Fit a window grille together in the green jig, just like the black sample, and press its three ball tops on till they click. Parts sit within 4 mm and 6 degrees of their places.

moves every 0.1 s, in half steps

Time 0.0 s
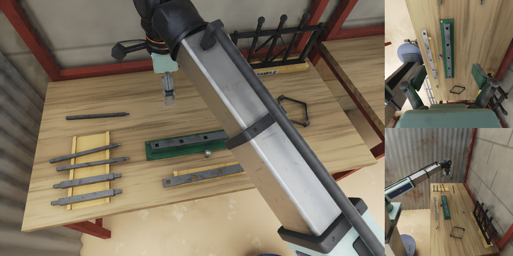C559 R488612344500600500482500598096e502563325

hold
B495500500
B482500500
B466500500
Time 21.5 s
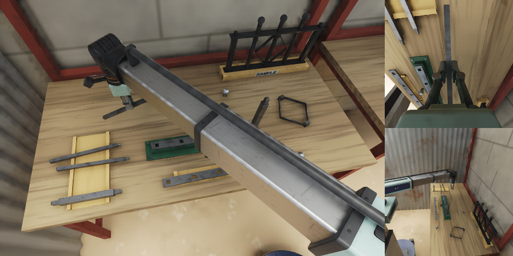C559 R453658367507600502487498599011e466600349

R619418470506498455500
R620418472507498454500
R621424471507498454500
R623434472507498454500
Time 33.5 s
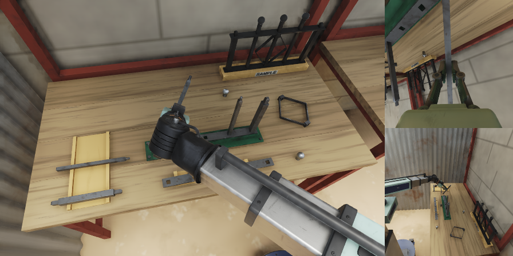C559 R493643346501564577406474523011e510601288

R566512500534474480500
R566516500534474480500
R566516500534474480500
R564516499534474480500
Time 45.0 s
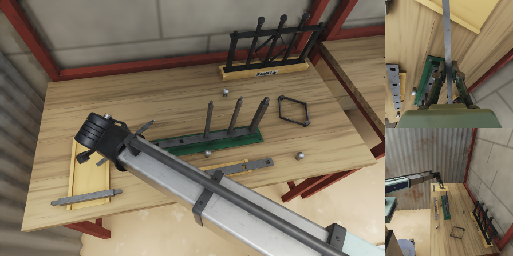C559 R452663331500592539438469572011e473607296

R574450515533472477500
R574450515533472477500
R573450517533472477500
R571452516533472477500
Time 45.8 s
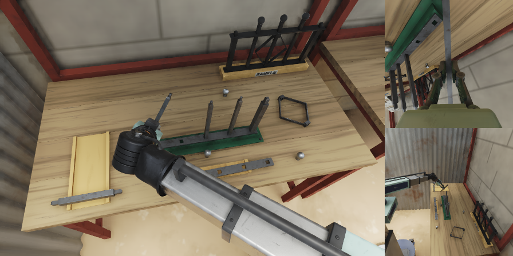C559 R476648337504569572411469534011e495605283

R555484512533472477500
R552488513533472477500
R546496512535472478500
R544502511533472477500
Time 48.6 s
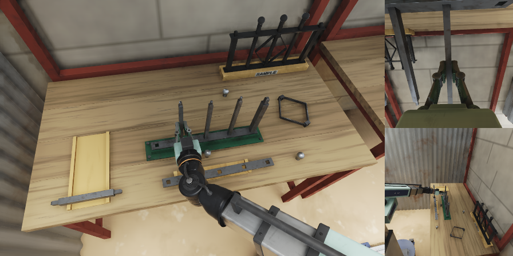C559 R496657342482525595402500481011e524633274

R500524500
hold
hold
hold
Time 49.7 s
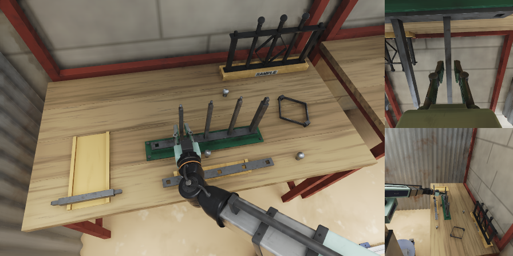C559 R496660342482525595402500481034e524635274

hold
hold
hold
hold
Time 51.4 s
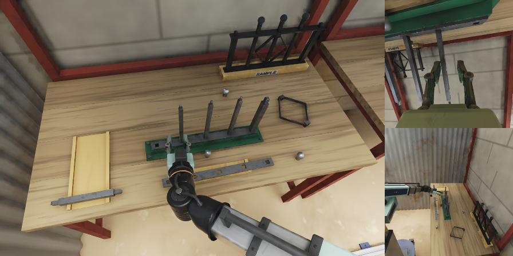C559 R492662332490537592401489494038e517631267

R453512465467530523500
R453512465465530522500
R453512465465528522500
R453512465467528523500
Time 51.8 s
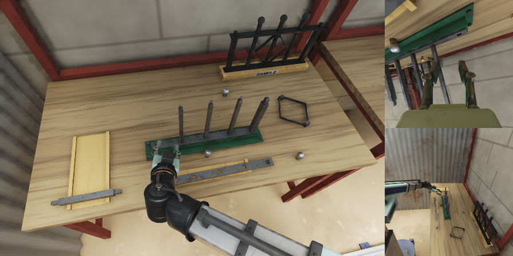C559 R484664326500554584404477515044e505625267

R453512465467528523500
R450512466467528523500
R449512468465528522500
R448512467466528525500
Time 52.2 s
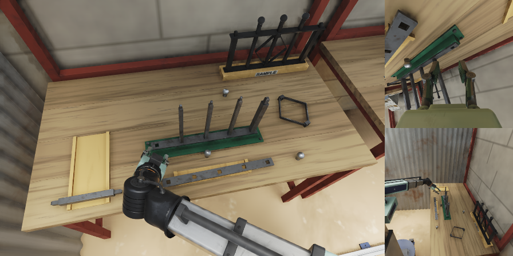C559 R476666320504570572412469535044e495620268

R445512467466530525500
R443512466467530523500
R440512467465528522500
R440512467465528522500
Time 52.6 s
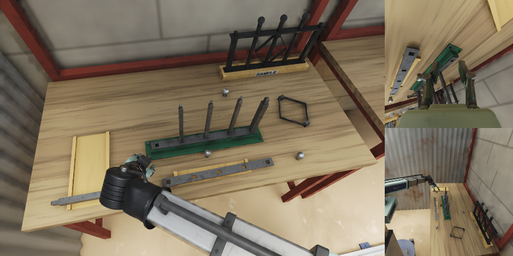C559 R466668315505583556424467556044e485615272

R440512467466528525500
R440512467467528523500
R438512468467528523500
R438510468467528523500
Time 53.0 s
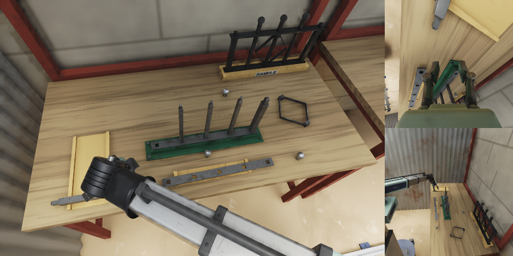C559 R456670309501592538440470574044e478613276

R438512468464528524500
R438512468464528524500
R438512468466528525500
R438510468467528523500
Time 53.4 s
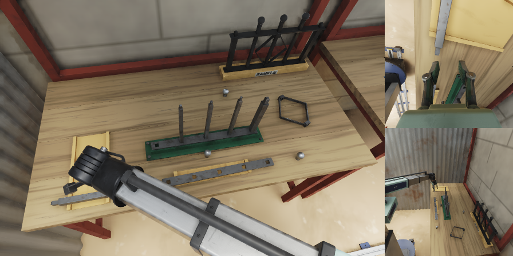C559 R446672304492598519457479588044e472612281

R439510469467528523500
R443510471468526521500
R448510474471524520500
R457506479477520517500
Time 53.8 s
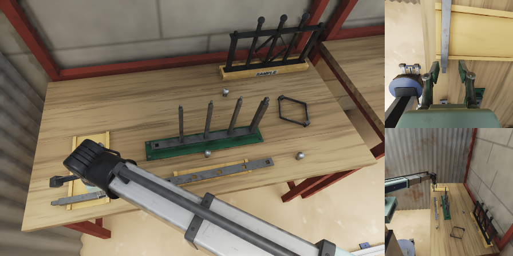C559 R436674298482598503473492596044e468613285

R466504483482516513500
R476504489488512509500
R484504491492508507500
hold
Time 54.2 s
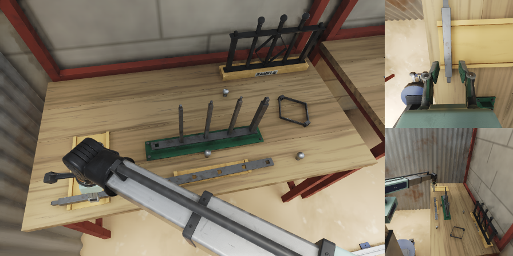C559 R431675296475597497481499598044e466615286

hold
hold
hold
R494506499
R486514497
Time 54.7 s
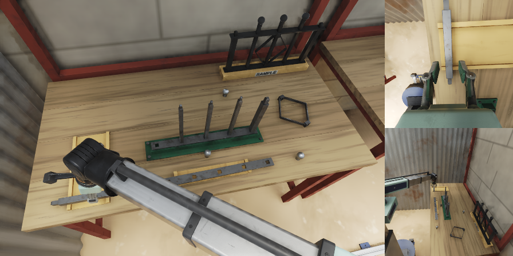C559 R430675296475597496482499598044e466615286

R472528494
R461538492
R456548492
R459550491
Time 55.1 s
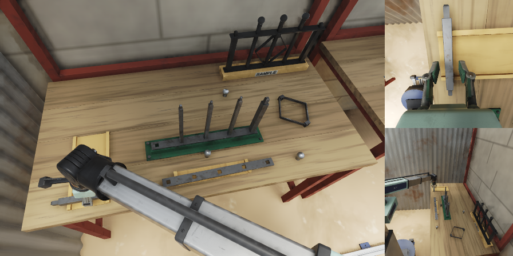C559 R424682295475597496482499598044e461620286

R472544494
R486532497
R496516500
hold
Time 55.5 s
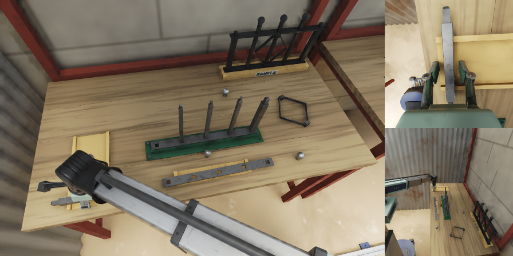C559 R421687294475597496482499598044e457626285

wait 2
R500500500498500499460
R500500500498500499460
R500500500500500500460
R500500500500500500464
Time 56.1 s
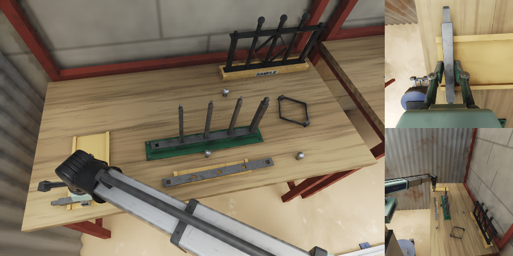C559 R421687294475597495482500598019e457626285

hold
hold
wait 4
R504484502503498499500
R511470508506496497500
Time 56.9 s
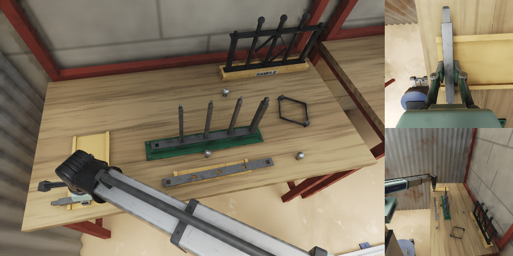C559 R421687294475597495482500598019e457626285

R527456522514488492500
R544454536522480485500
R557454545529474480500
R564456549533472477500
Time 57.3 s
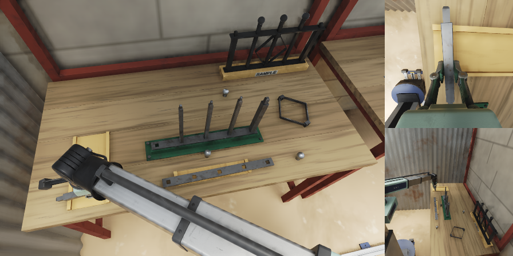C559 R427679299482598504472491596019e459618285

R563456551533472477500
R563456551533472477500
R563458551533472477500
R563456551533472477500
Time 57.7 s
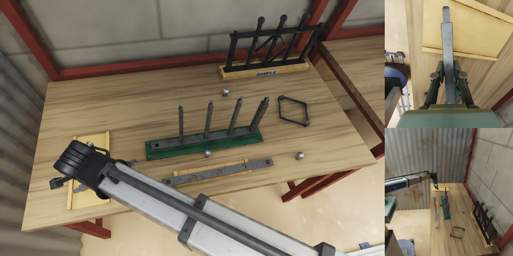C559 R438672307493598521455478586019e464612284

R563456551533472477500
R562454553533472477500
R563456551535472478500
R563456551535472478500
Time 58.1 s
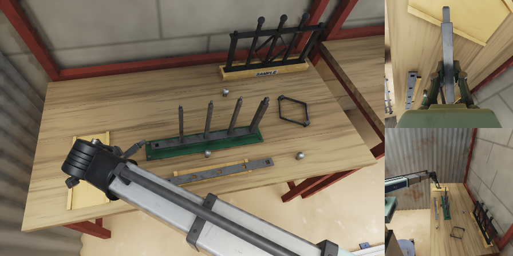C559 R449665316500592539438470572019e470608282

R562456550536472476500
R560456549533472477500
R558460548533472477500
R555464546533472477500
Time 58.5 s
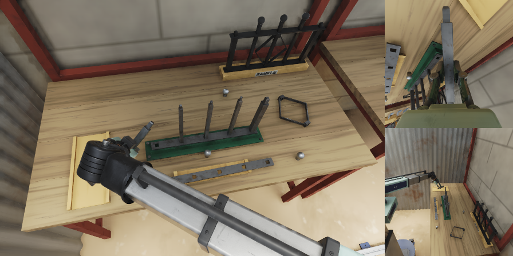C559 R459658325504582557423467554019e479607281

R549470540533472477500
R542474537533472477500
R537478532535472478500
R532482529535472478500
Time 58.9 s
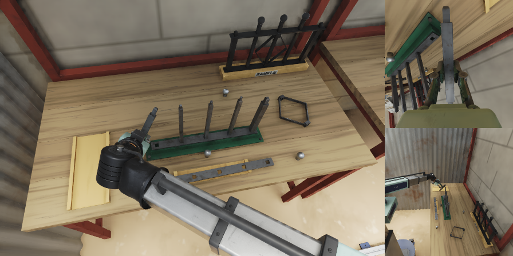C559 R467653332503569572411469534019e486609278

R526488523535472478500
R522494519533472477500
R516498516533472477500
R513502514533472477500
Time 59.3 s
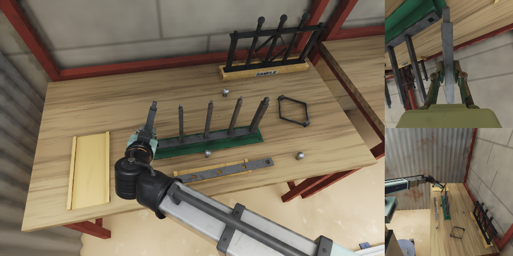C559 R471652335498553585404477513019e493615275

R511504513533472477500
R510506510532474479500
R510504510529474480500
R509504509527476480500
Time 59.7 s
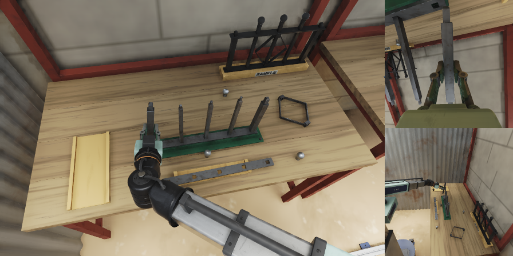C559 R473653338490537592401489494019e499624273

R507502508522480485500
R506502506518484487500
R504500502514490492500
R502502501509494496500
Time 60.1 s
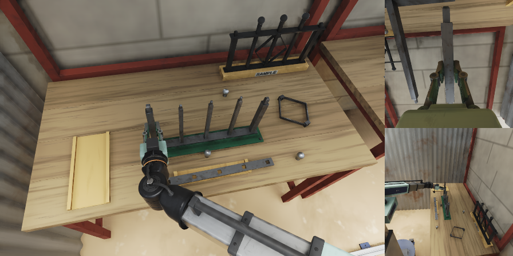C559 R474653339483527595401499483019e503629273

hold
R502500501
hold
hold
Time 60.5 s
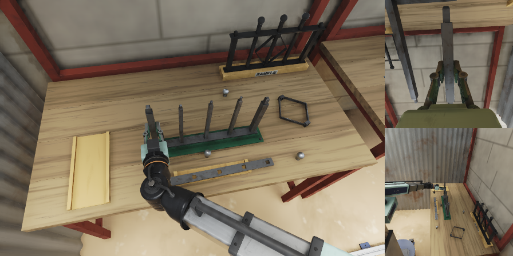C559 R474653339482526595402499482019e504630272

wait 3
R500504500501500498500
R500512500
R500520500
R500526500
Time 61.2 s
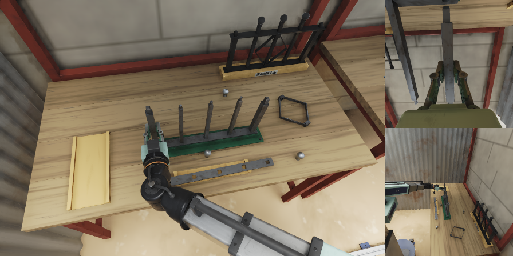C559 R474655339482525595402500482019e504631272

R500532500
R500536500
R500536500498498499500
R500530500
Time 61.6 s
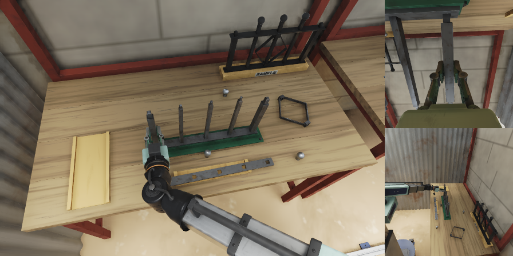C559 R474661339482525595402500482019e503636273

R501518498
R501510498
hold
hold
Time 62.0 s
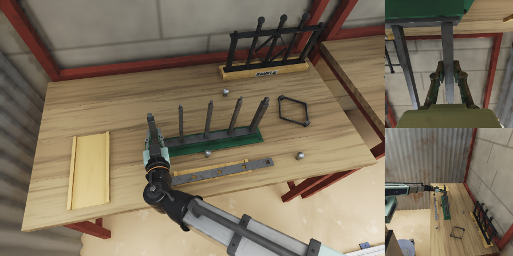C559 R474663339482526595402500481019e504638273

R500500500
hold
R500500500500500500524
hold
hold
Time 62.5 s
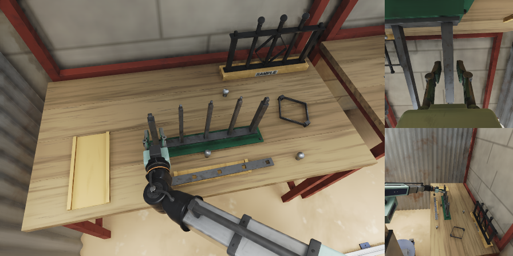C559 R474663339482526595402500481043e504638273

hold
hold
hold
hold
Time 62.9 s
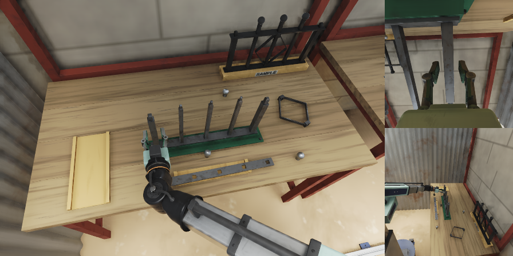C559 R474663339482526595402500481044e504638273

hold
hold
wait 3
R501500498
R502500483
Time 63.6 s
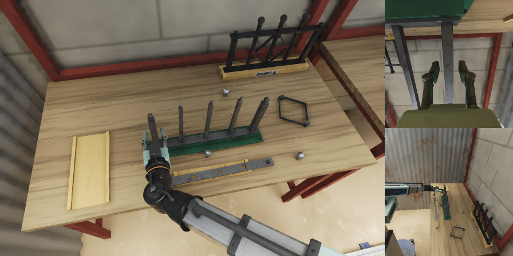C559 R474663339482526595402500481044e504638273

R510500465498502499500
R535492449493502501500
R566484443484504500500
R598474446475506500500
